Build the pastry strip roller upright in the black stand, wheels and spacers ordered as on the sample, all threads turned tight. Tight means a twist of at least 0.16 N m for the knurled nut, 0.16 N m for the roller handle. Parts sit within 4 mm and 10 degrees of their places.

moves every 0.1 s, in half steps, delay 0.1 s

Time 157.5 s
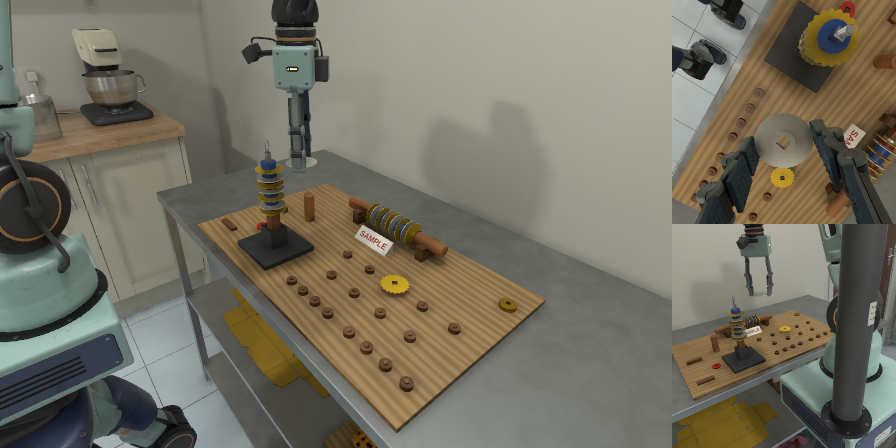C530 R483559418500600500506500600055e415463369

R436474567502486501500
R443494561502488501500
R458506546500490500500
R473510530
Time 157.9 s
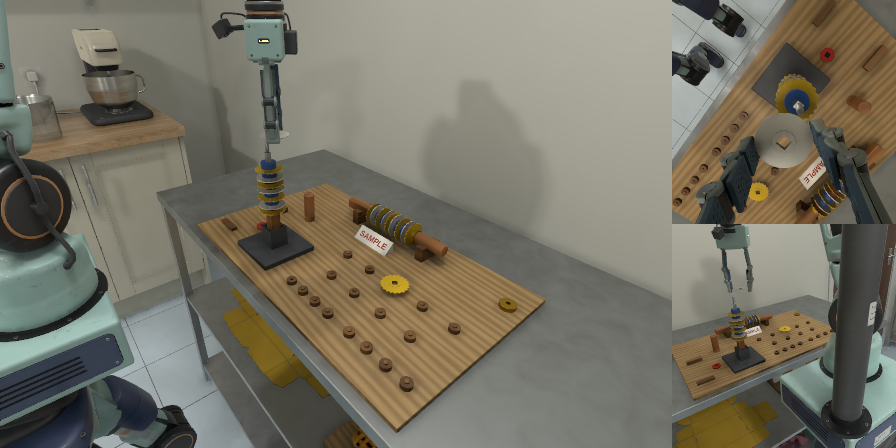C530 R470552432500600500495500600055e412462369

R487506512501498503500
hold
hold
hold
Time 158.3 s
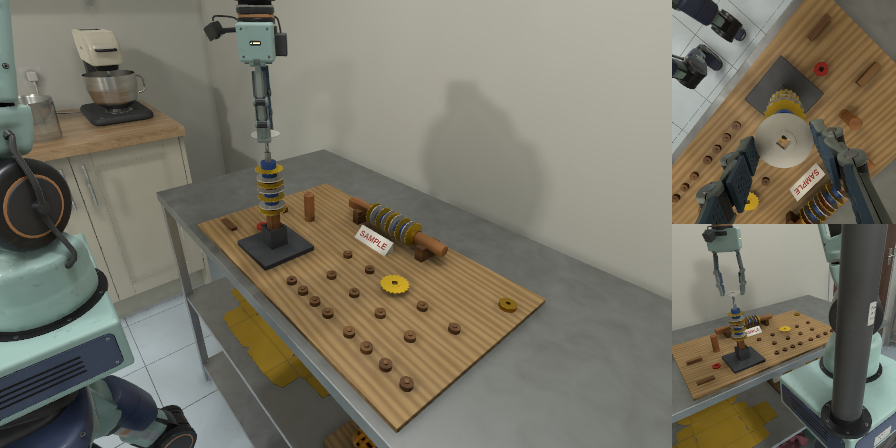C530 R466553436499600500492500600055e412463370

R502510501
R502518501
R500524500
R500524500
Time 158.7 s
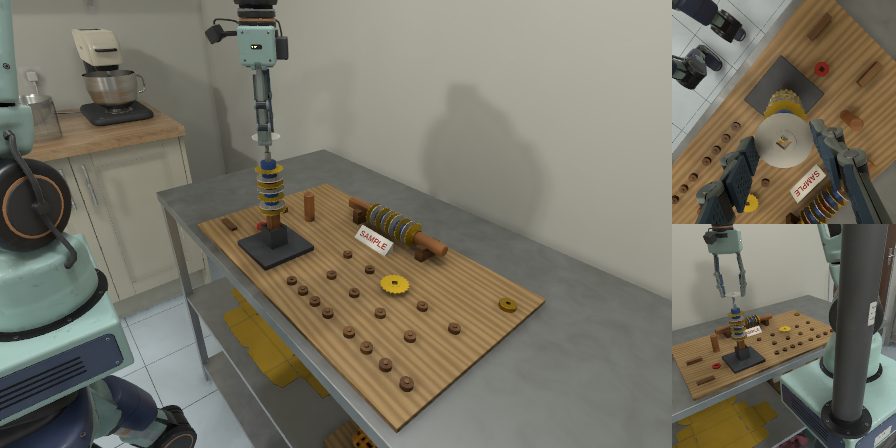C530 R466555436499600500492500600055e412463371

R500526500
R500528500
R500528500
R500526500
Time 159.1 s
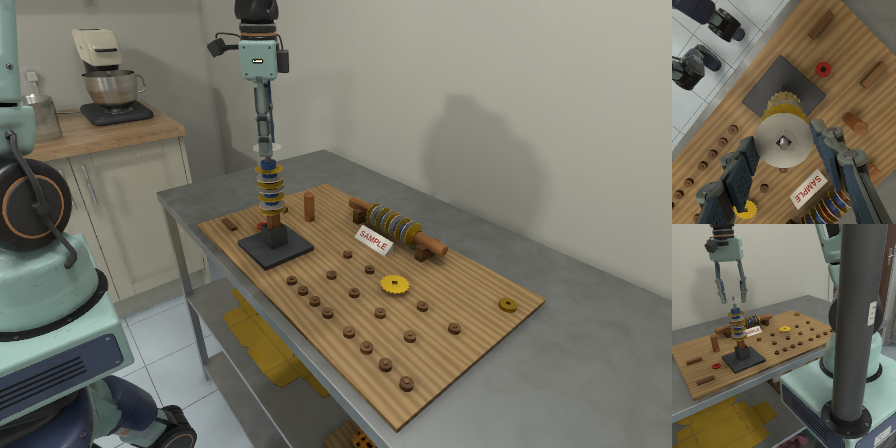C530 R466562436499600500493500600055e413464373

R500524500
R500520500
R500510500
R500502500500500500512
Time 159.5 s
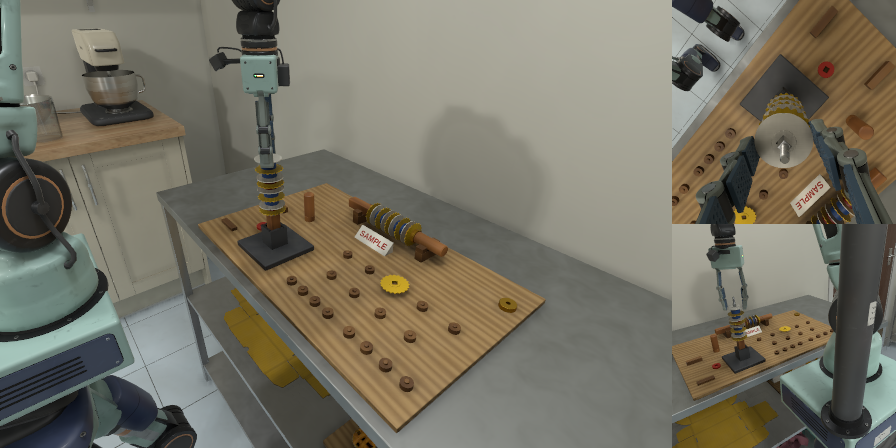C530 R466567436499600500493500600055e413464375

hold
hold
hold
hold
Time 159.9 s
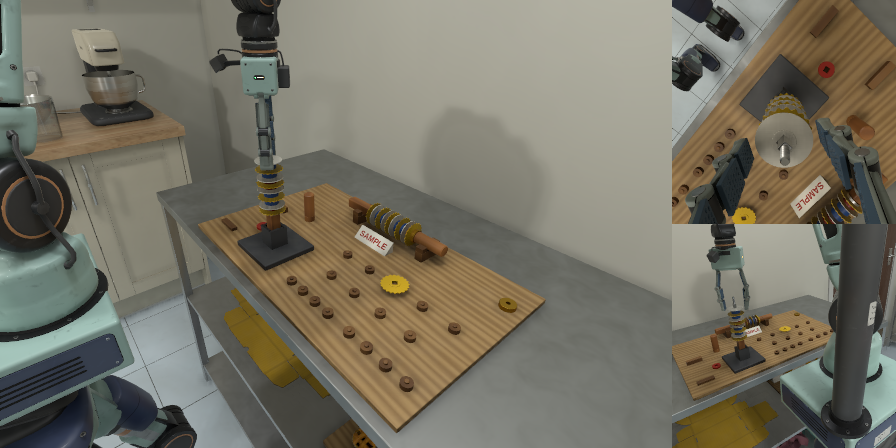C530 R466567436499600500493500600067e413464375

hold
R500486500
R500470500
R500446500
R499434502
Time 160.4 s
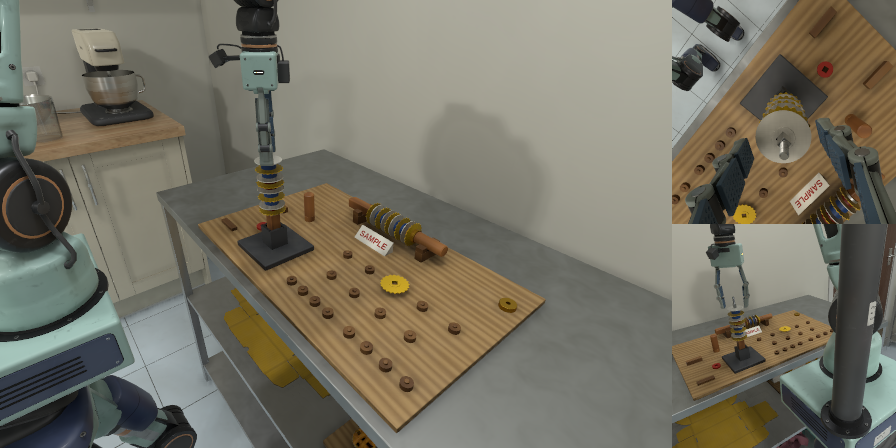C530 R466562436499600500493500600067e412463372

R494444510500504500500
R488462525499510502474
R475480551499518502500e493508534
R466496575500526500500
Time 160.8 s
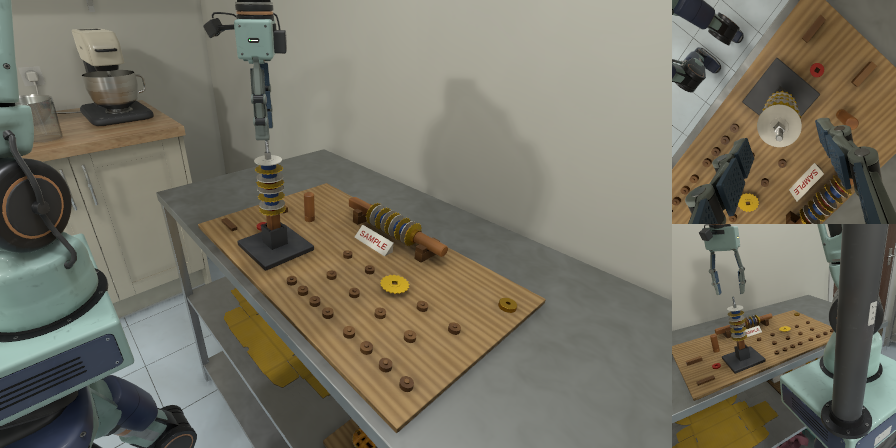C530 R465552438498600500496500600065e412463371

R461510581498532499500
R463524576500536500500
R474550554501536498500
R483576532501536498500
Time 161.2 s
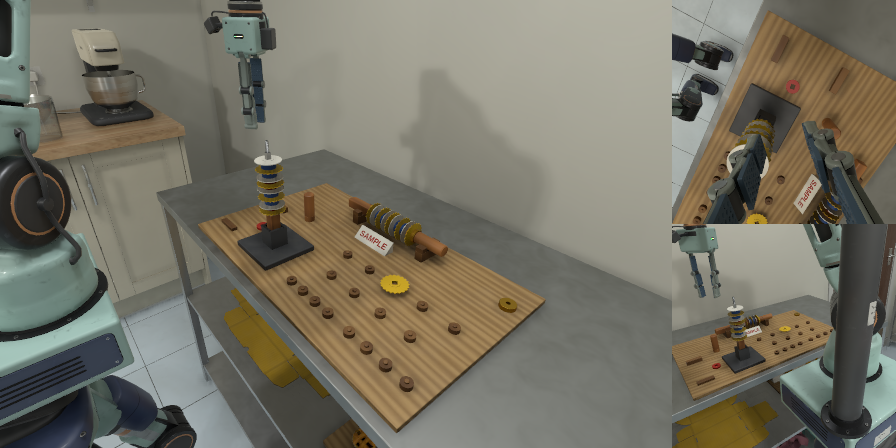C530 R457553455499600499519501598041e410467383

R492596514502536501500
R499604504502536501500
R501608498501536498500
R500608500501536498500
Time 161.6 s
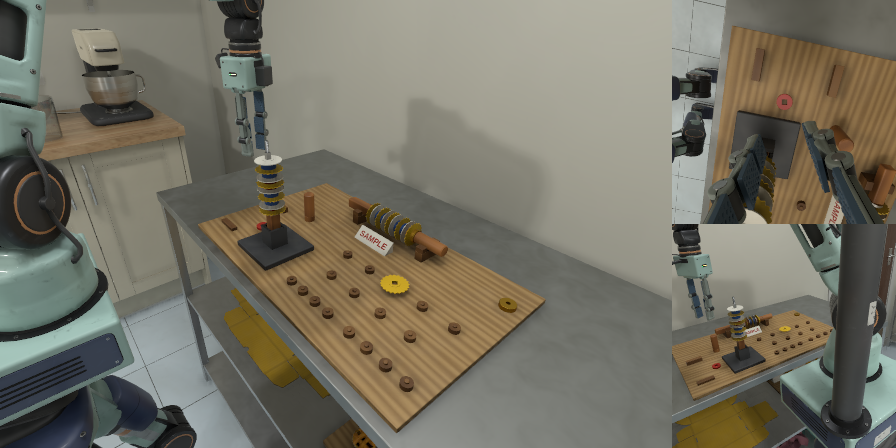C530 R455573459499600499545501589041e409471392

R500608500500534500500
R501606498502534501500
R501598498503532499500e498536549
R501588498501530498500
